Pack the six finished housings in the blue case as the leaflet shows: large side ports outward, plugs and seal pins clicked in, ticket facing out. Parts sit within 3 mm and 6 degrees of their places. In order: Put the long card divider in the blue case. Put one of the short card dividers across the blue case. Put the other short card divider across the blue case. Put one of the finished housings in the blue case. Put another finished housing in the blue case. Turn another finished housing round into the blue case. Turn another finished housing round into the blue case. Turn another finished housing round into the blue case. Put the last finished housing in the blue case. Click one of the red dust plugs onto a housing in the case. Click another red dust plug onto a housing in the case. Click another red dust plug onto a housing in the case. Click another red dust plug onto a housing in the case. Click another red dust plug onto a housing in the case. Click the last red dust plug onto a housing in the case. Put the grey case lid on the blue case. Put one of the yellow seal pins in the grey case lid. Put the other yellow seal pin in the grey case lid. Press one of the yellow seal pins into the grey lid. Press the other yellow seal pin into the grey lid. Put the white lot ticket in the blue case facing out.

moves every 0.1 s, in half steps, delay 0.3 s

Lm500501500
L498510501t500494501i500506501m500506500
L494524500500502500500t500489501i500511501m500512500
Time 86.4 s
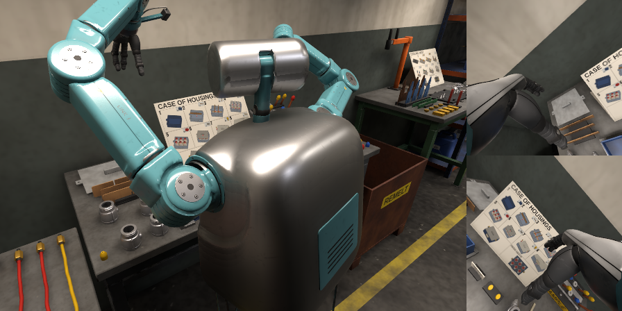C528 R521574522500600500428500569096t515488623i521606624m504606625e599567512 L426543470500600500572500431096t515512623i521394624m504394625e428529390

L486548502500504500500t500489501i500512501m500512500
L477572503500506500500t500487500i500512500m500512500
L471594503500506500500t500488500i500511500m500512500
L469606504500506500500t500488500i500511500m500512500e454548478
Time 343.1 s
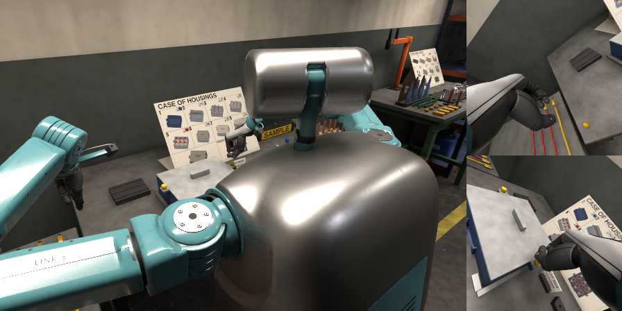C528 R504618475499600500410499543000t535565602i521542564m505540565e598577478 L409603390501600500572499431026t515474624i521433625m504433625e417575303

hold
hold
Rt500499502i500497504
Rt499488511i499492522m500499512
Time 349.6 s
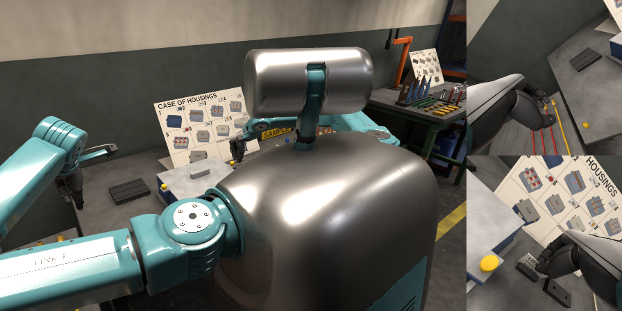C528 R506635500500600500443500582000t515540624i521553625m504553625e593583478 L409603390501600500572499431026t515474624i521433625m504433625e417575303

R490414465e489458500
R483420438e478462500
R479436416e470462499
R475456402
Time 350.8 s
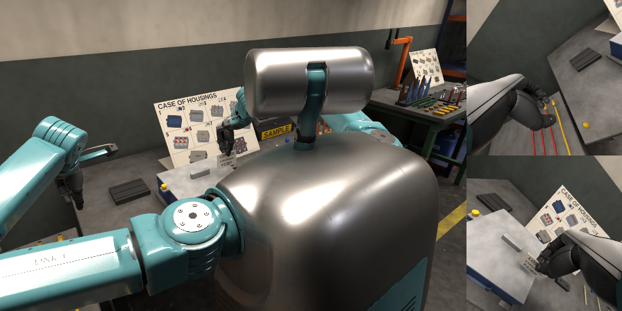C528 R495607457500600500443500583000t515540624i521553625m505552625e573566477 L409603390501600500572499431026t515474624i521433625m504433625e417575303

R486558443e449502480
R493564473
R499552492
R500532500
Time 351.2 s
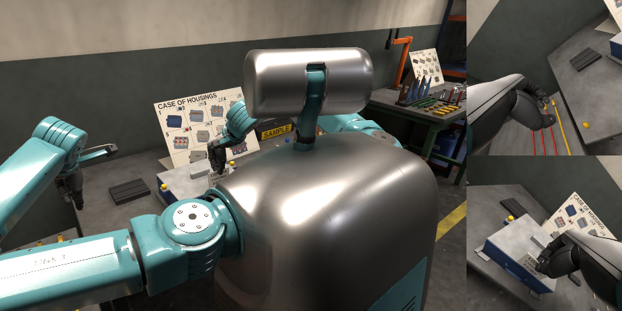C528 R490612437500600500444500583000t515540624i521553625m505552625e556561471 L408603390501600500572499431026t515474624i521433625m504433625e417575303

R500514500
hold
hold
hold
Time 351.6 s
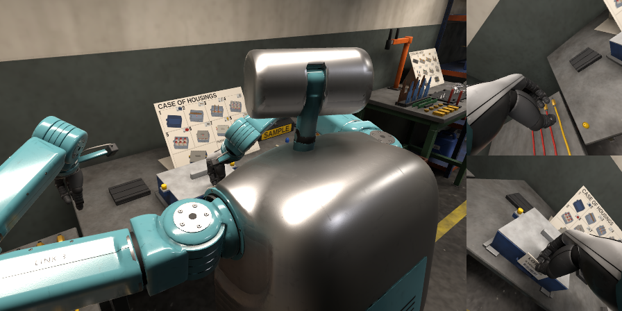C528 R490622435500600500444500583000t515540624i521553625m505552625e551566470 L409603390501600500572499431026t515474624i521433625m504433625e417575303

R499502503503498501500
R498504505
R495506509505496502500
R493508509508496503500t502512495m500494497
R494508507508496503500
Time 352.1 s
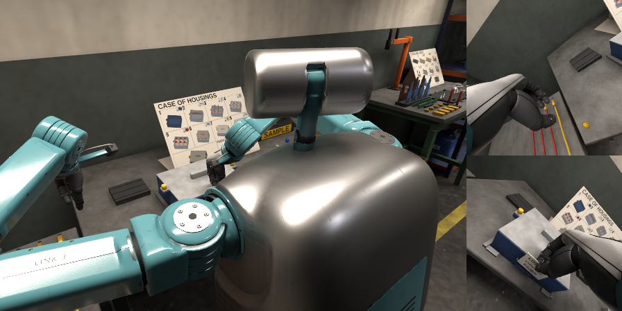C528 R489622435500600501443499582000t515540624i521553625m505552625e551566470 L409603390501600500572499431026t515474624i521433625m504433625e417575303

R495506504
R497504503
hold
hold
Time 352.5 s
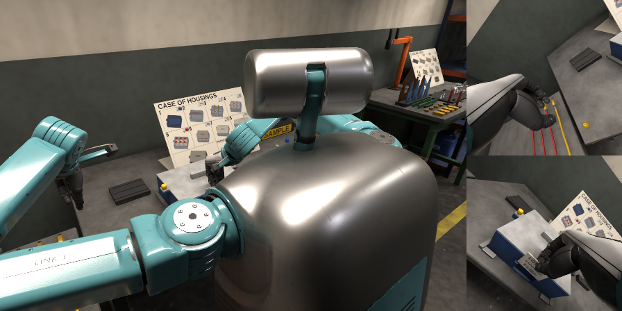C528 R488624437498600505441494580000t516540624i521553625m504552625e551567470 L409603390501600500572499431026t515474624i521433625m504433625e417575303

hold
R503500501503496501500
R503500501503494503500
R501500502504494505500
R500502500503494503500
